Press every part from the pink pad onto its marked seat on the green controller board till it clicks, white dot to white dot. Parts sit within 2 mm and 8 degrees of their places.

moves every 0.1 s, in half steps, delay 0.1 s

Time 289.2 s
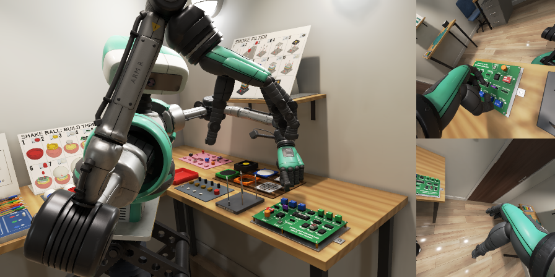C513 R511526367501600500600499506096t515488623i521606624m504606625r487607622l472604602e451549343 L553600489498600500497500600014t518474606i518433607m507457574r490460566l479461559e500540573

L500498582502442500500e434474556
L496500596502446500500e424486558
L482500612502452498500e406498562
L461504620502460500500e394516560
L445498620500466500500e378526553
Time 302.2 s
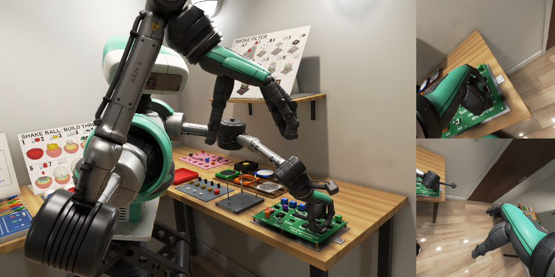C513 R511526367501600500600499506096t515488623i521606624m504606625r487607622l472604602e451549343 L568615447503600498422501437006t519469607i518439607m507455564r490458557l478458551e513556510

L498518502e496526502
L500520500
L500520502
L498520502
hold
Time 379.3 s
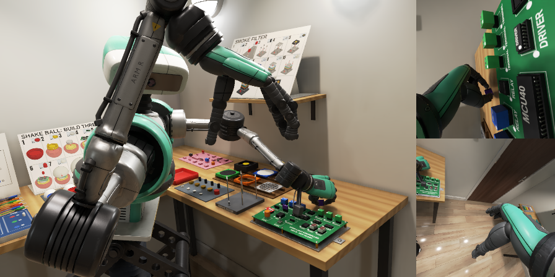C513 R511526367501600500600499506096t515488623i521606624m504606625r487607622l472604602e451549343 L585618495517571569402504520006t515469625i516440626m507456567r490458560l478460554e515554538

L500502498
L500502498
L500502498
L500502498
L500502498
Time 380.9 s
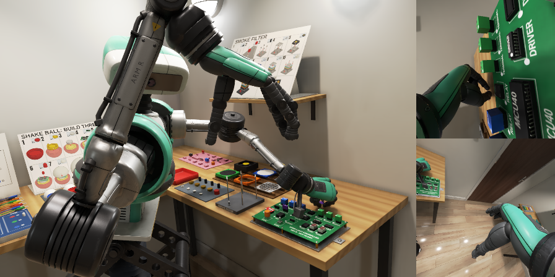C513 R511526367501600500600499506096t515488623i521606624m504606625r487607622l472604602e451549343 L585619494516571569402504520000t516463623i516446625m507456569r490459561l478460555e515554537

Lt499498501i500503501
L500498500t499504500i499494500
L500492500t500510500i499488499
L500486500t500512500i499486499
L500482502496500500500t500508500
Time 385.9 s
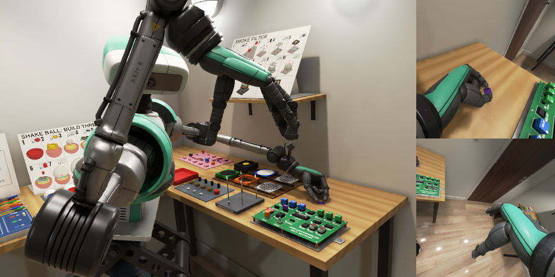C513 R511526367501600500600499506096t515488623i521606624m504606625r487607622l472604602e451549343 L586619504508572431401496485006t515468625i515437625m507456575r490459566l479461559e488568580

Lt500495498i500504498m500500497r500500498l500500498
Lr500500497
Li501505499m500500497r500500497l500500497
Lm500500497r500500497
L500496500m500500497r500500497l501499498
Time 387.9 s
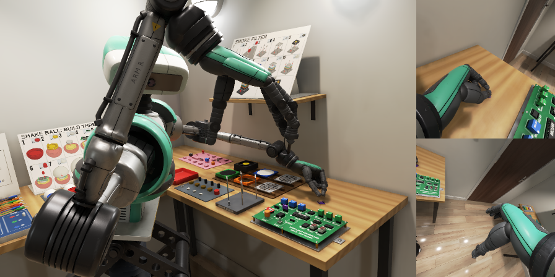C513 R511526367501600500600499506096t515488623i521606624m504606625r487607622l472604602e451549343 L586613504508572431401496485000t515462625i516443625m506456575r490460566l479461560e488566581

Li499491500
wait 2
Lt500501500
hold
L500500500
L502504500498504502500
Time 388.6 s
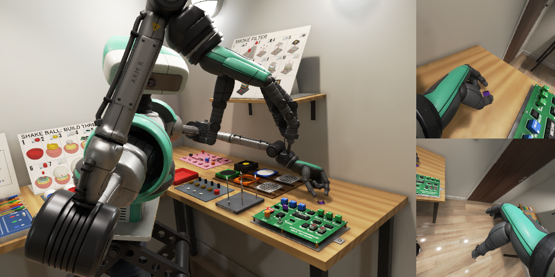C513 R511526367501600500600499506096t515488623i521606624m504606625r487607622l472604602e451549343 L586613504508572431401496485014t515474624i515433625m506456575r490460566l479461560e488566581

L504508500498506506500
L504510500498504504500
L500512500
L500514500
L500514500
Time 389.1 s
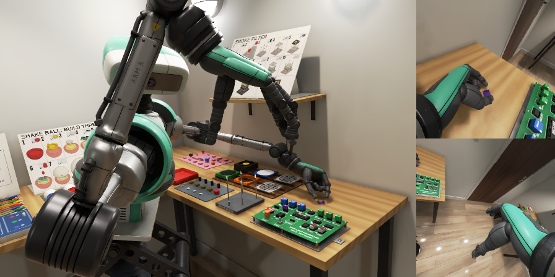C513 R512526367501600500600499506096t515488623i521606624m504606625r487607622l472604602e451549343 L587616504504571430401493488015t515474624i515433625m506456575r490460566l479461560e489567580

L500512500
L500508500
L500506500
hold
hold
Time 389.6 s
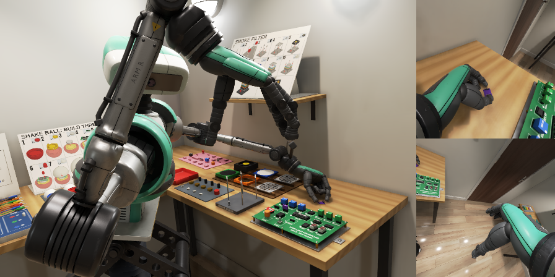C513 R511526367501600500600499506096t515488623i521606624m504606625r487607622l472604602e451549343 L587619504504571430401493488015t515474624i515433625m506456575r490460566l479461560e489568579

L498500500t500497500i500503500
Lt500495500i500505500
Lt500495500i500505500
Lt500495500i500505500
Lt500495500i501505500
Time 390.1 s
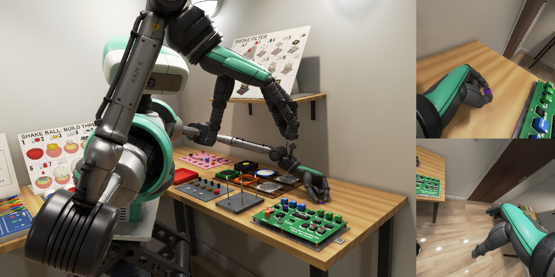C513 R511526367501600500600499506096t515488623i521606624m504606625r487607622l472604602e451549343 L586619504504571430401493488007t515469625i515437626m506456575r490460566l479461560e489568579

Lt500498499i500503499
Lt500495498i501506498m500500497r500500498l500499498
Lr500500497l500500497
Lt501493498i501506498m500500497r500500497l501500497
Lm500500497r500500497l501500497
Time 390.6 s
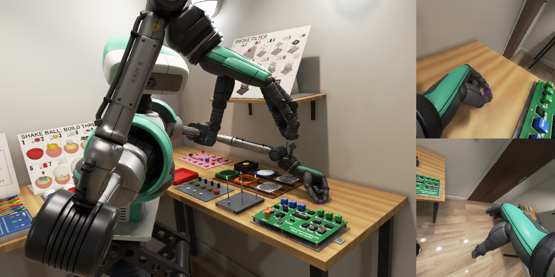C513 R511526367501600500600499506096t515488623i521606624m504606625r487607622l472604602e451549343 L586619504504571430401493488006t515469624i516439625m506456572r490460563l479461557e489568579

Lm500500497r500500497
Lt500494499m500500497l500499498
hold
Lm500500497r500499499l500499499
L500498500
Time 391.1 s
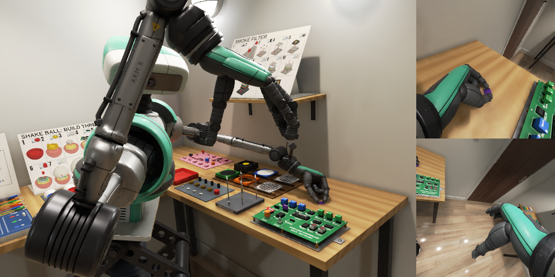C513 R511526367501600500600499506096t515488623i521606624m504606625r487607622l472604602e451549343 L586619504504571430401493488006t515469625i516439625m506456568r490460560l479460554e489568579

L500496500
L500492502t501493498r499499499
L500488502
L500486500502500500500
L500486502506498502500
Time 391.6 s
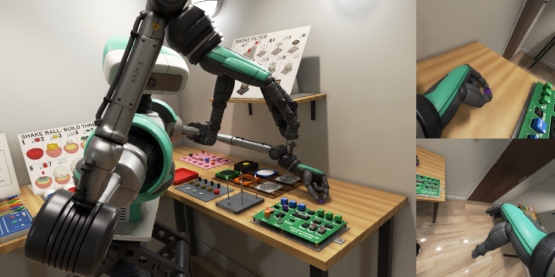C513 R511526367501600500600499506096t515488623i521606624m504606625r487607622l472604602e451549343 L587617504504572431401493488006t515468624i516439625m506456566r490458559l479460554e489567580

L500488504512498504500
L500492504518498504500
L502494504524498506500
L502492506528496508500
L502490508534496510500
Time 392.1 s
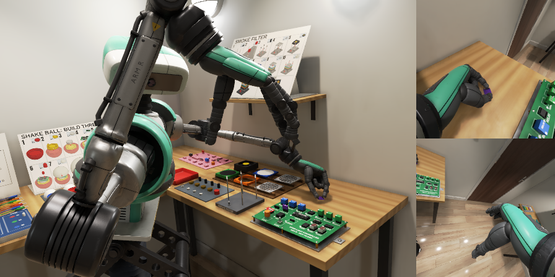C513 R511526367501600500600499506096t515488623i521606624m504606625r487607622l472604602e451549343 L587615506502583445402491484006t515468624i516439625m506456566r490458559l479460554e492564578

L502490510540496510500e532468478
L504490512544494510500
L504492512546494512500
L504494510550494514500
L506494512552494514500
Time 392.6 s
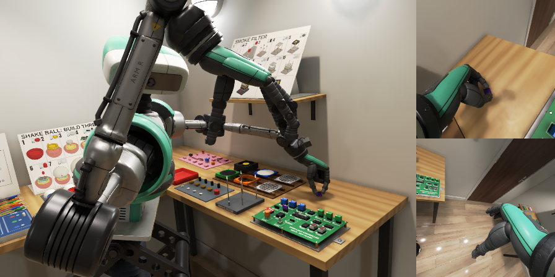C513 R511526367501600500600499506096t515488623i521606624m504606625r487607622l472604602e451549343 L587613511494598483404490474006t515468624i516439625m506456566r490458559l479460554e502556569

L506496512554492514500
L504500512554492514500
L504506512554494514500e540480424
L504508512554494514500
L506508512552494514500
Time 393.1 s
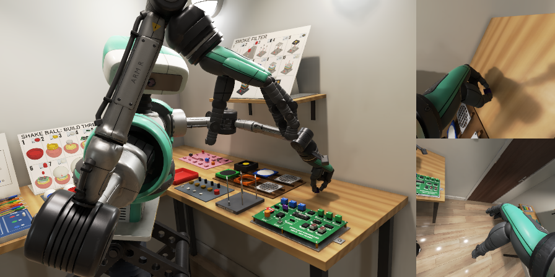C513 R511526367501600500600499506096t515488623i521606624m504606625r487607622l472604602e451549343 L588613516483595526407493464006t515468624i516439625m506456566r490458559l479460554e511552555

L504510510548494514500
L504512510544494512500
L504514510542496510500
L502512510538496508500
L502510508532496508500
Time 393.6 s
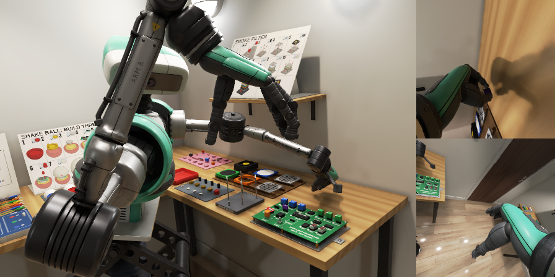C513 R511526367501600500600499506096t515488623i521606624m504606625r487607622l472604602e451549343 L589615521471574561410500457006t515468624i516439625m506456566r490458559l479460554e516554533

L502508506526498506500
L502508506520500506500
L502506504514500504500
L500502502508500502500e494520478
L500500502504500500500e496512492
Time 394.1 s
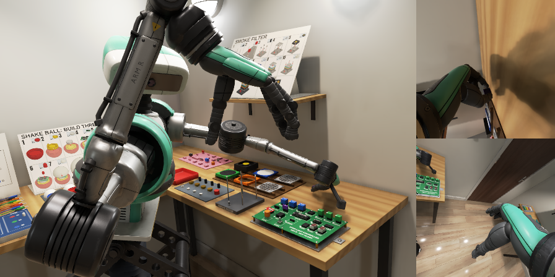C513 R512526367501600500600499506096t515488623i521606624m504606625r487607622l472604602e451549343 L590616523466558574410504456006t515468624i516439625m506456566r490458559l479460554e514561517

Le500504498
hold
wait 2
L500502500
L500506500502500502500
L500510498504500502500
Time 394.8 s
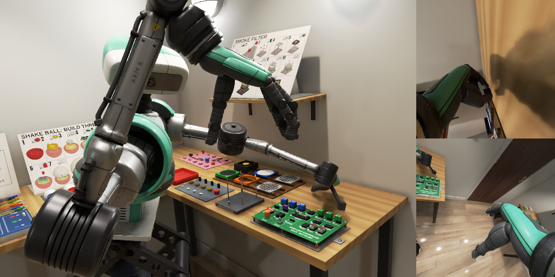C513 R511526367501600500600499506096t515488623i521606624m504606625r487607622l472604602e451549343 L590616523466558574410504456006t515468624i516439625m506456566r490458559l479460554e513562515

L500510498
L500506500502500500500
L500504500e496514490
L500504500502500502500e494514490
Le496508492
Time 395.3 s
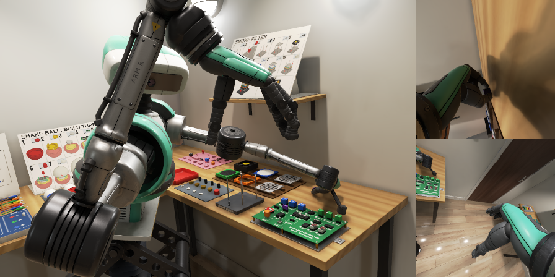C513 R511526367501600500600499506096t515488623i521606624m504606625r487607622l472604602e451549343 L590619523465556575410504456006t515468624i516439625m506456566r490458559l479460554e512565511

hold
Lt501495499i500504499
Lt500498500i500501500
Lt500501500i500499500
Lt500501500i500499500
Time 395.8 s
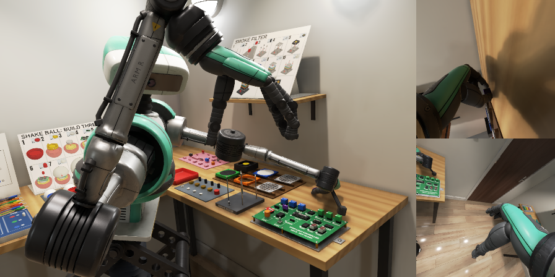C513 R511526367501600500600499506096t515488623i521606624m504606625r487607622l472604602e451549343 L590619523465555576410504456006t515468624i515438625m506456566r490458559l479460554e512565511

Lt500502500i500498500
Lt500502500
hold
Li500499500m500500502r500500502l500500502
Lt500501500i500498500l500500503
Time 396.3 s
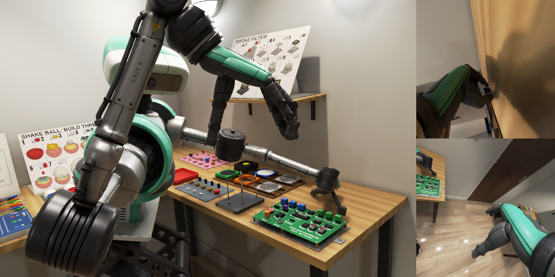C513 R511526367501600500600499506096t515488623i521606624m504606625r487607622l472604602e451549343 L590619523465555576410504456010t515471625i516436626m506456566r490458559l479460554e512565511

Lt500504500i499495500m500500502
Lm500500502r500500502
Lt500503500m500500502l500500502
Lm500500502r500500502
Lm500500502r500500502
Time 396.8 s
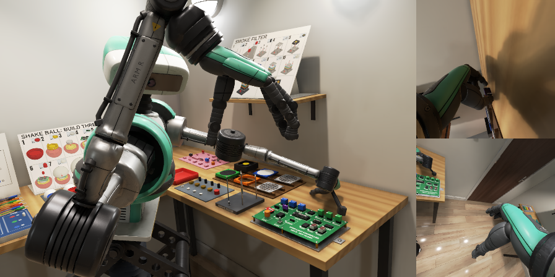C513 R511526367501600500600499506096t515488623i521606624m504606625r487607622l472604602e451549343 L590619523465555576410504456017t515475625i515431626m506456570r490459563l478460558e512565511

Lm500500502r500500502l501501501
Lm500500502
Lm500500502r500501501
Lm500500502r500501501l500500501
Lm500500502
hold
L498496500496500498500
L498490502492500494500
L496482510486500490500
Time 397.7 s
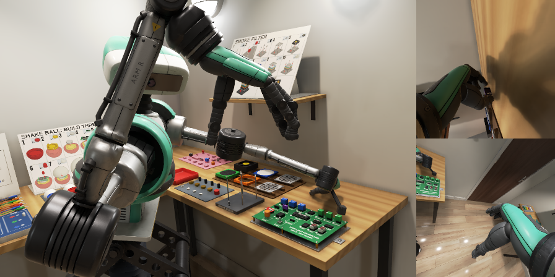C513 R511526367501600500600499506096t515488623i521606624m504606625r487607622l472604602e451549343 L590618523466558574410504456017t515475625i515430626m506456574r490460566l478461560e513564516

L492478512480500488500
L486478510474498486500
L482480506472498484500
L478488502474498486500
L478494498476500486500
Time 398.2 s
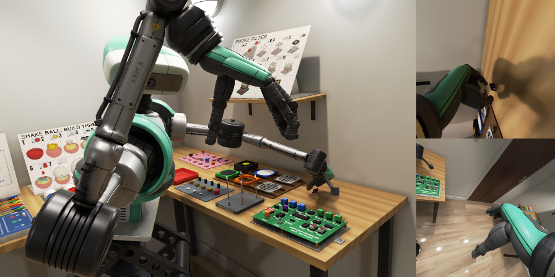C513 R511526367501600500600499506096t515488623i521606624m504606625r487607622l472604602e451549343 L586614524475577559411506455017t515475625i515430626m506456574r490460566l478461560e514560540

L482500496480500490500
L488504494486498494500
L494504492492498496500
L500502494494500496500
L504500494
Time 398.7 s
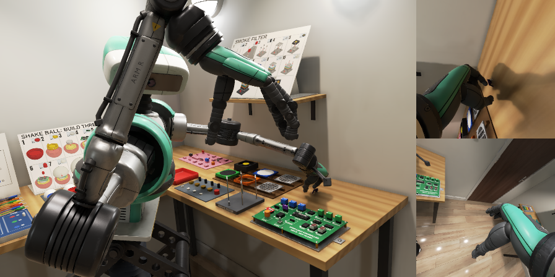C513 R511526367501600500600499506096t515488623i521606624m504606625r487607622l472604602e451549343 L584615522481585549412507454017t515475625i515430626m506456574r490460566l478461560e512562547

L504498496
L502498494
L502498494
L504500494
L504500496
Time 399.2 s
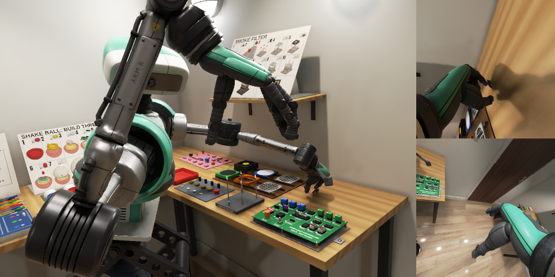C513 R511526367501600500600499506096t515488623i521606624m504606625r487607622l472604602e451549343 L585615520481585549412507454017t515475625i515430626m506456574r490460566l478461560e512562545

L504500494
hold
L502498494
L502498496
L502496498
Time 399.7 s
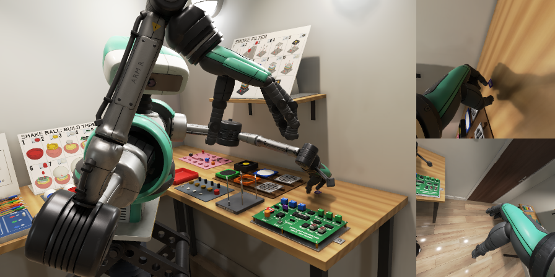C513 R511526367501600500600499506096t515488623i521606624m504606625r487607622l472604602e451549343 L585615519481585549412507454017t515475625i515430626m506456574r490460566l478461560e513562544

L502492498496500498500
L500490498494500496500
L500488502494500496500
L500492502496500498500
hold
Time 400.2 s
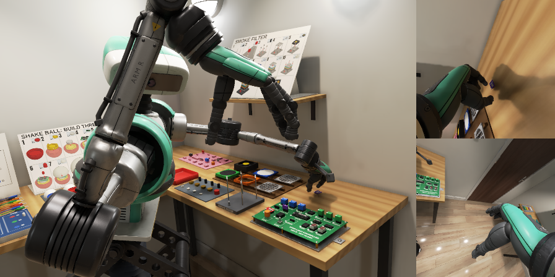C513 R511526367501600500600499506096t515488623i521606624m504606625r487607622l472604602e451549343 L586613519483587546412507454017t515475625i515430626m506456574r490460566l478461560e512561545

hold
L500500500498504500500t500499500i500501500
L500498502496512500500
L500496504492522502500
L500494504488532504500
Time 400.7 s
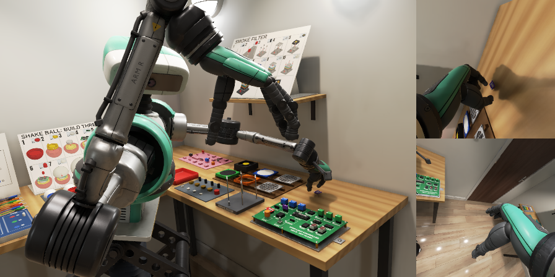C513 R512526367501600500600499506096t515488623i521606624m504606625r487607622l472604602e451549343 L586613519486588545409506459016t515475625i515431626m506456574r490460566l478461560e512561548

L500494506486544506500e476488562
L502494508482552506500
L504492510480558506500
L504496510478564506500
L504498510476570508500
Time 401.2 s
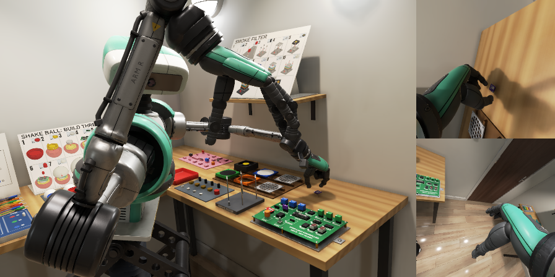C513 R511526367501600500600499506096t515488623i521606624m504606625r487607622l472604602e451549343 L588612520500595533401496511016t515474625i515431626m506456574r490460566l478461560e503559568

L504500512474572508500e460496552
L506502512474570508500e470498536
L508502512474568506500
L508504512476562506500
L508506510478556506500
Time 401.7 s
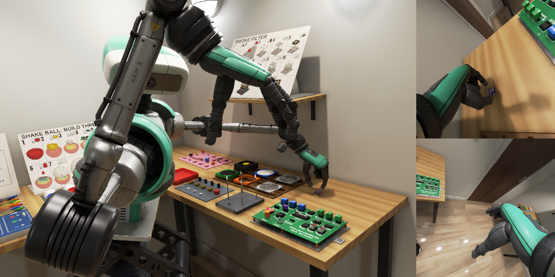C513 R511526367501600500600499506096t515488623i521606624m504606625r487607622l472604602e451549343 L589612522506599509427498569016t515474625i515431626m506456574r490460566l478461560e496560575

L506506508482548504500
L506506506486538502500
L504504504490526502500
L502504502494516502500
hold
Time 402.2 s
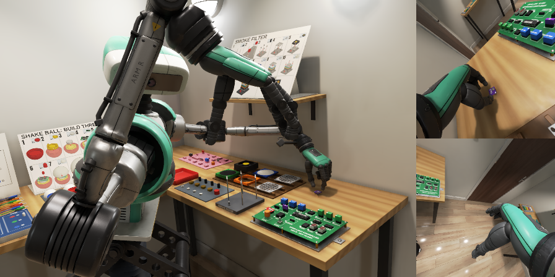C513 R512526367501600500600499506096t515488623i521606624m504606625r487607622l472604602e451549343 L590614523503600495452506588016t515474625i515431626m506456574r490460566l478461560e500564570

L500498500500502500500
hold
hold
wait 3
L496506498500498500500
L492512496500496502500
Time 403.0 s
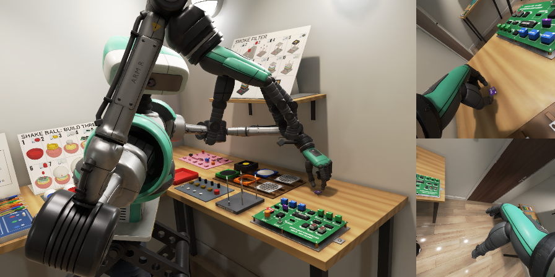C513 R511526367501600500600499506096t515488623i521606624m504606625r487607622l472604602e451549343 L590614523503600495452506588016t515474625i515431626m506456574r490460566l478461560e500564570

L494514496
L498512498
L500512500
L500510500
L500506500
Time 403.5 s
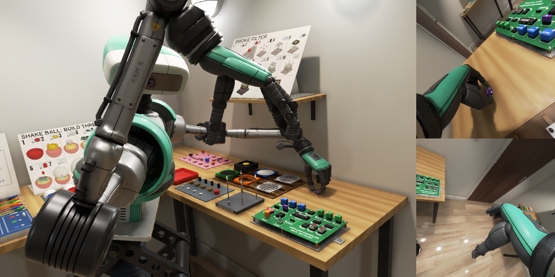C513 R511526367501600500600499506096t515488623i521606624m504606625r487607622l472604602e451549343 L589618523502600495451505587016t515474625i515431626m506456574r490460566l478461560e499566570

L500502500
hold
L500500500t500497500i500504500
Lt500495500i500506500
Lt500495500i500506500
Lt500495500i501507500
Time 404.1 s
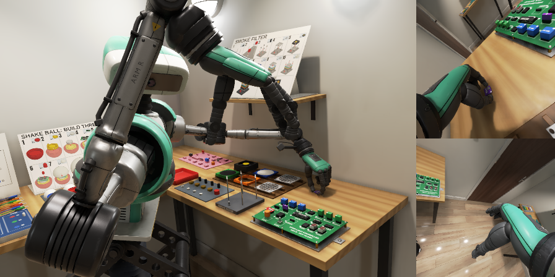C513 R511526367501600500600499506096t515488623i521606624m504606625r487607622l472604602e451549343 L590619523502600495451505587010t515471625i515435626m506456574r490460566l478461560e499566569

Lt500499500i500503500
Lt500495498i501506498m500500499r500500499l501500499
Lt501494498i501507498m500500497r500500497l501500497
Lt500492498i501508498
Li501507498m500500497r500500497l500500497
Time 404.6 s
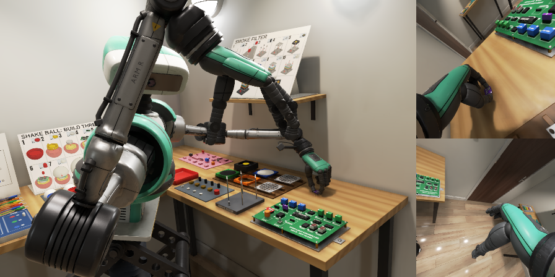C513 R511526367501600500600499506096t515488623i521606624m504606625r487607622l472604602e451549343 L590618523502600495451505587008t515470624i515438626m506456573r490460564l479460559e499566569

Lm500500497r500500497
Lt501493499m500500497l500500498
Lt501495499i501505499
Lt500498500i500502500m500500501r500500501l501500500
Lt500501500i500499500m500500502l500500501
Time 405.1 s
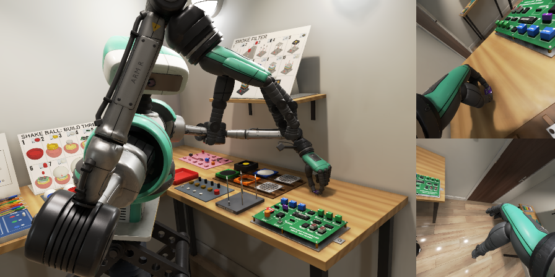C513 R511526367501600500600499506096t515488623i521606624m504606625r487607622l472604602e451549343 L590618523502600495451505587008t515470625i516438626m507456569r490460561l479460555e499566569

Li500499500
Lt500502499i500498499
Lt500502500i500498500
Lt500503500i499497500
Lt500502500i499497500m500500501r500500502l501500501
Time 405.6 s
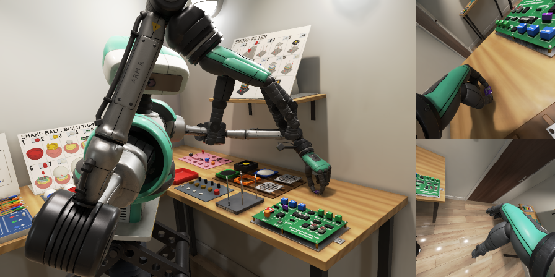C513 R511526367501600500600499506096t515488623i521606624m504606625r487607622l472604602e451549343 L590619523502600495451505587011t515472624i516436626m507456571r490460562l478460556e499566569

Lt501500500m500500502l500500502
Lt500499500r500500502l501501502
Lm500500502r500500502l500500502
L500500500r500500502
L500502500l500500501
Lm499501501
Lt500497500i500504500
Lt500494500i501506500
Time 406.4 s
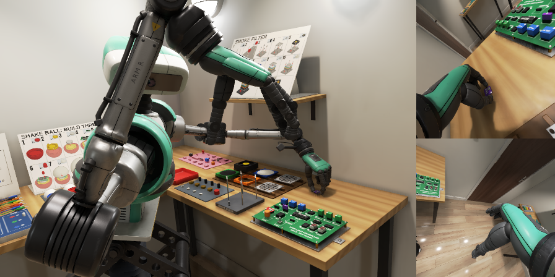C513 R511526367501600500600499506096t515488623i521606624m504606625r487607622l472604602e451549343 L590619523502600495451505587013t515473625i515433626m506456574r490460566l478461559e499566569

Li501506500
Lt500494500i501506500
Lt500496499i500505499
Lt501493498i501507498m500500497r500499498l501500498
Lr500500497
Lt501490498i501508498m501500497r500500497l501500497
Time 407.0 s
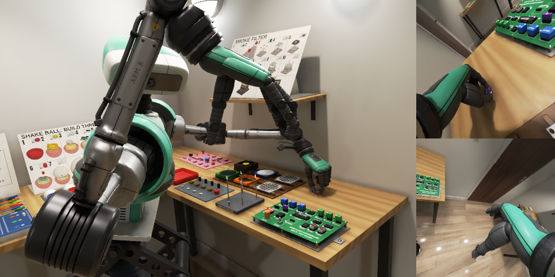C513 R511526367501600500600499506096t515488623i521606624m504606625r487607622l472604602e451549343 L590619523502600495451505587008t515470625i516438626m506457572r490460564l479461558e499566569

Lm501500497r500500497
Lm500500497r500500497l500500498
hold
Lm500500497r500499498l500499498
hold
L500500500
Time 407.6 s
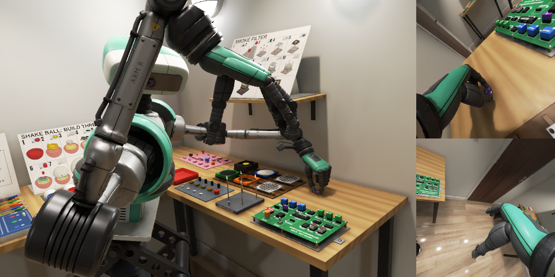C513 R511526367501600500600499506096t515488623i521606624m504606625r487607622l472604602e451549343 L590619523502600495451505587007t515470625i515438626m507456567r490459559l479460554e499566569

L500498500
hold
L500494500
L500490500
L498480500
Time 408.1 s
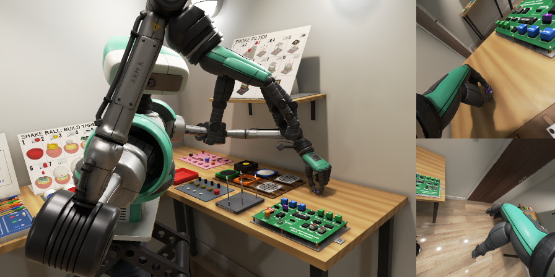C513 R511526367501600500600499506096t515488623i521606624m504606625r487607622l472604602e451549343 L590618523502600495451505587004t515467625i516440626m507456566r490459559l479460554e499566569

L498468498i501506498m500499500r499499499
L494452486e498476510
L482444468500498500500
L460460442500494500500t499500501i499499502m499501508r500501507l500501506
L464486450
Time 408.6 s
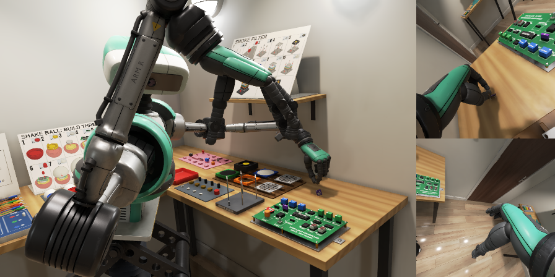C513 R511526367501600500600499506096t515488623i521606624m504606625r487607622l472604602e451549343 L585606516503600495449505586000t516461623i516446625m506456568r490459561l479460555e498561573

Lt499498501i500502501m500500506
Lt500497501i501504500
L500500500500500500500t500498500
Lt501494498i501507498m500500499r500500499l501500499
Lt501493497i501508497m500500497r500500497l501500497
